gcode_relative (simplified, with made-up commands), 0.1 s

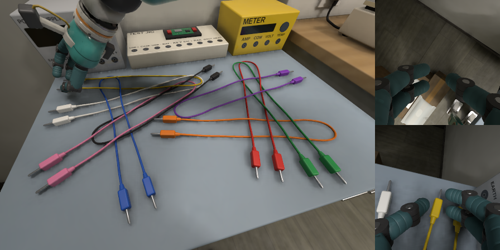R 522 174 34, 14 73 -67, 94 12 32, 18, tips 0 -18 145, 12 17 146, -12 17 146. L 450 423 236, 14 31 -94, 52 -83 -19, 19, tips 0 19 145, 12 -17 147, -12 -17 147. Base. Head -15 52. Camera 181 -19 235, 59 -15 -79, -25 -97 0

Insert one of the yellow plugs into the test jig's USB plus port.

T1 G91 G1 X0.6 Y0.2 Z-1.8 A0.0 B0.0 C0.0 S19.0
T2 G91 G1 X0.0 Y0.0 Z0.0 A0.0 B0.0 C0.0 S19.2
